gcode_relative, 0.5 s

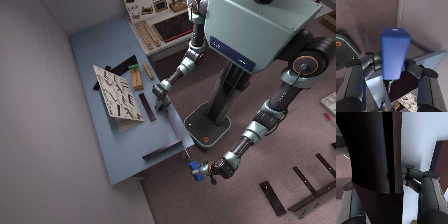R 377 -221 9, 0 0 -100, 95 -30 0, 9, tips 0 -15 129, 12 11 130, -12 11 130. L 521 237 66, 33 -34 -88, 86 -27 43, 35, tips 0 27 145, 12 -25 145, -12 -25 146. Base. Camera 630 217 1043, -23 -35 -91, -74 67 -7

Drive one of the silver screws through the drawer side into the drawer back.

T1 G91 G1 X0.0 Y0.0 Z0.0 A0.0 B0.0 C0.0 S0.0
T2 G91 G1 X0.4 Y-0.8 Z-0.2 A0.0 B0.0 C0.0 S20.0
